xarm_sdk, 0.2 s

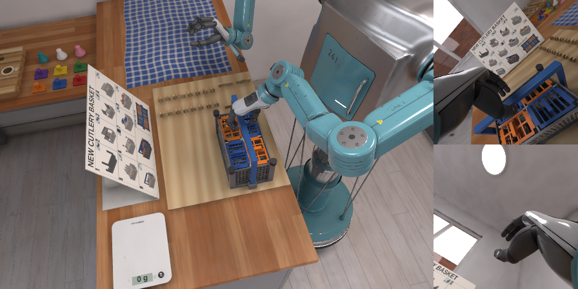R 404 -387 314, 100 0 0, 0 0 100, 33, tips 15 23 124, 21 70 125, 4 71 126. L 393 -71 198, 2 -3 -100, -96 28 -2, 33, tips 15 -22 124, 21 -71 125, 4 -71 125. Base. Camera 731 475 1027, -23 -51 -83, -88 47 -5
right.set_servo_cartesian([403.6, -387.2, 314.0, 89.9, -0.1, 89.9])
right.set_gripper_position(290)
right.move_thumb(15.1, 22.9, 124.3)
right.move_index(20.8, 70.3, 125.1)
right.move_middle(3.5, 70.9, 125.8)
left.set_servo_cartesian([393.2, -71.4, 197.7, -178.6, -1.3, -106.3])
left.set_gripper_position(296)
left.move_thumb(14.7, -22.5, 124.2)
left.move_index(20.7, -70.9, 125.4)
left.move_middle(3.8, -70.9, 125.0)
base.move(0.0, 0.0, 0.0)

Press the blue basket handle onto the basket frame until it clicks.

right.set_servo_cartesian([403.5, -387.1, 314.0, 89.8, -0.1, 89.9])
right.set_gripper_position(287)
right.move_thumb(14.8, 22.5, 124.3)
right.move_index(20.7, 69.6, 125.1)
right.move_middle(3.6, 71.0, 125.8)
left.set_servo_cartesian([393.8, -62.0, 237.6, -178.8, -0.7, -106.3])
left.set_gripper_position(370)
left.move_thumb(14.7, -18.2, 124.2)
left.move_index(20.7, -75.1, 125.4)
left.move_middle(3.9, -75.1, 125.0)
base.move(-0.1, 0.0, 0.0)
